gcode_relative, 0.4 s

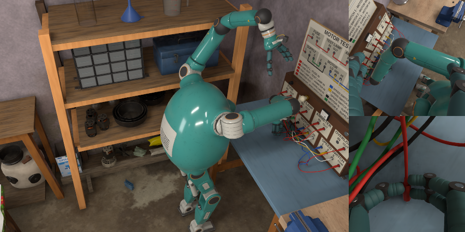R 506 -93 14, 13 -32 -94, -86 -51 5, 4, tips 0 -12 129, 12 9 130, -12 11 130. L 283 -174 612, 26 -46 -85, -93 -34 -11, 126, tips 0 75 145, 12 -74 147, -12 -74 147. Base. Camera -621 -1097 1350, 29 70 -66, 92 -38 0

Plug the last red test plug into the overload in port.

T1 G91 G1 X0.5 Y-2.2 Z48.6 A1.3 B0.6 C-5.0 S0.0
